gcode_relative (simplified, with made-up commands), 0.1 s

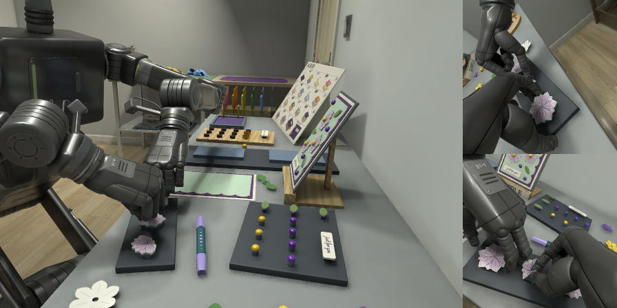R 570 -148 40, -10 34 -93, 81 58 12, 0, tips 15 34 124, 18 46 123, 6 45 63, -10 43 56, -22 42 51. L 524 -77 24, 3 -5 -100, -42 90 -6, 67, tips 15 -6 125, 24 -88 125, 6 -87 125, -10 -40 66, -22 -39 59. Base. Camera 956 -508 325, -50 80 -32, 84 54 3

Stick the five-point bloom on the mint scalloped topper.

T1 G91 G1 X0.0 Y-0.1 Z1.1 A0.0 B0.0 C0.0 S0.3
T2 G91 G1 X0.0 Y0.0 Z0.0 A0.0 B0.0 C0.0 S68.6
